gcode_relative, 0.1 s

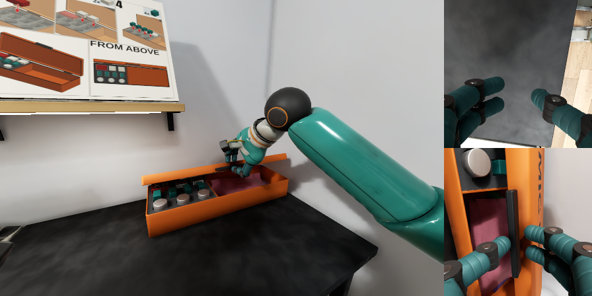R 555 -246 170, 75 0 -67, 67 0 75, 14, tips 0 -16 146, 12 14 146, -12 15 146. L 359 158 100, 13 0 -99, -99 1 -13, 26, tips 0 22 145, 12 -22 146, -12 -21 146. Base. Head -25 15. Camera 193 -40 329, 88 -41 -26, -42 -91 0

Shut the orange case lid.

T1 G91 G1 X-3.5 Y-0.3 Z-6.4 A-0.1 B-1.2 C0.0 S13.0
T2 G91 G1 X0.0 Y0.0 Z0.0 A0.0 B0.0 C0.0 S26.6
